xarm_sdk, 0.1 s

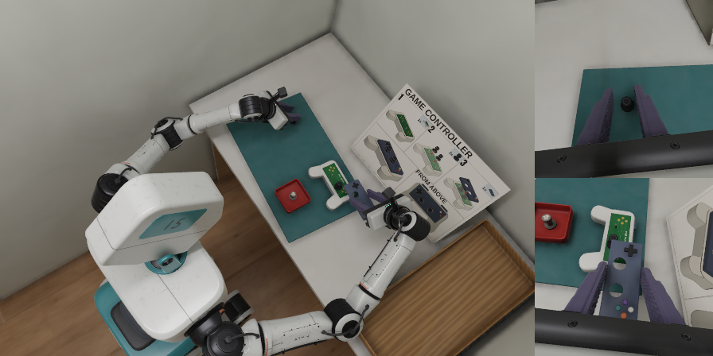R 633 -167 95, 15 62 -77, 97 -23 0, 53. L 681 205 66, 68 -7 -73, -10 -99 0, 32. Base. Camera 78 -299 1333, 27 27 -92, 77 -64 4
right.set_servo_cartesian([632.8, -166.8, 94.7, -180.0, -39.8, 76.6])
right.set_gripper_position(352)
left.set_servo_cartesian([680.6, 205.0, 66.2, -179.8, -43.0, -6.1])
left.set_gripper_position(213)
base.move(0.0, 0.0, 0.0)

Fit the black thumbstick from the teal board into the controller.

right.set_servo_cartesian([632.7, -166.6, 94.9, -180.0, -39.8, 76.5])
right.set_gripper_position(285)
left.set_servo_cartesian([682.4, 202.7, 52.2, -179.8, -43.0, -6.1])
base.move(-0.1, 0.0, 0.0)
